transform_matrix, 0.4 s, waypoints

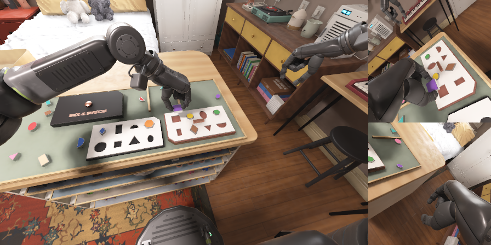R 467 -470 143, 0 0 -100, 91 42 0, 16, tips 15 25 124, 15 69 126, 6 43 74, -10 40 66, -21 39 60. L 458 -77 88, -1 0 -100, 0 100 0, 13, tips 15 -28 125, 15 -67 126, 7 -45 63, -10 -42 56, -22 -41 51. Base. Camera 153 -21 417, 58 -16 -80, -22 -98 3
right matrix: -0.422 0.907 -0.004 0.467 0.907 0.422 -0.001 -0.470 0.001 -0.004 -1.000 0.143; gripper: 0.016; thumb: 0.015 0.025 0.124; index: 0.015 0.069 0.126; middle: 0.006 0.043 0.074; ring: -0.010 0.040 0.066; little: -0.021 0.039 0.060
left matrix: -1.000 0.000 -0.005 0.458 0.000 1.000 0.002 -0.077 0.005 0.002 -1.000 0.088; gripper: 0.013; thumb: 0.015 -0.028 0.125; index: 0.015 -0.067 0.126; middle: 0.007 -0.045 0.063; ring: -0.010 -0.042 0.056; little: -0.022 -0.041 0.051
base: 0.000 0.000 0.000

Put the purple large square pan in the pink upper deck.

right matrix: -0.422 0.906 -0.004 0.468 0.906 0.422 -0.002 -0.469 0.000 -0.004 -1.000 0.144; index: 0.015 0.068 0.126; middle: 0.006 0.044 0.074; ring: -0.010 0.041 0.066
left matrix: -1.000 0.000 -0.006 0.458 0.000 1.000 0.002 -0.076 0.006 0.002 -1.000 0.084; gripper: 0.000; thumb: 0.015 -0.037 0.122; index: 0.017 -0.058 0.124; ring: -0.010 -0.042 0.057; little: -0.021 -0.041 0.052
base: 0.000 0.000 0.001
